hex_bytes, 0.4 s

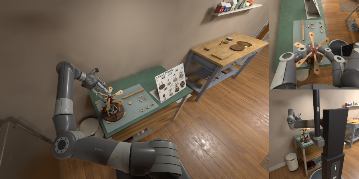R -223 595 572, 59 77 23, 38 -2 -92, 23, tips 0 -24 175, 30 124 157, 0 22 178, -30 122 159. Base. Camera 956, 0 73 68, 100 0 0

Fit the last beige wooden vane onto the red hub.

7BB7ED7077F3878848D8E800800800800800800800800800800800800800800800
